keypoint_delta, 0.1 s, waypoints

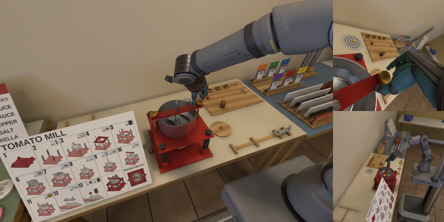R 104 397 476, 0 100 0, 67 0 74, 29, tips 13 11 105, 13 68 105, 5 36 62. Base. Camera 1409, -4 68 73, 100 6 0

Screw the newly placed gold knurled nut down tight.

R502477500497500497503500504t500500500i500500500m500500500 B501501500
